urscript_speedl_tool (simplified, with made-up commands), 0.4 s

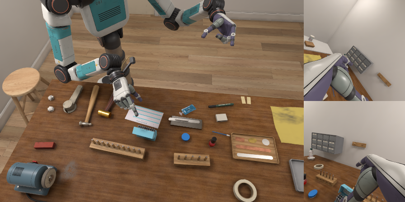R -87 689 444, 55 75 -37, -5 -41 -91, 65, tips 15 -10 122, 15 103 119, 6 36 87, -9 31 78, -19 32 71. L 233 521 635, -53 16 -83, -84 4 55, 65, tips 15 10 122, 15 -103 119, 6 -36 87, -9 -31 78, -18 -32 71. Camera 896, -4 83 56, 100 5 0

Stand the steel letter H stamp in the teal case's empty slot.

right: speedl(in_tool([0.036, -0.143, 0.035, 0.52, 0.21, 0.65]), a=5)
right: rq_move(77)
right: set_thumb([0.000, 0.000, 0.000])
right: set_index([0.000, 0.000, 0.000])
right: set_middle([0.000, 0.000, 0.000])
right: set_ring([0.000, 0.000, 0.000])
right: set_little([0.000, 0.000, 0.000])
left: speedl(in_tool([0.000, 0.000, 0.000, 0.00, 0.00, 0.00]), a=5)
left: rq_move(77)
left: set_thumb([0.000, 0.000, 0.000])
left: set_index([0.000, 0.000, 0.000])
left: set_middle([0.000, 0.000, 0.000])
left: set_ring([0.000, 0.000, 0.000])
left: set_little([0.000, 0.000, 0.000])
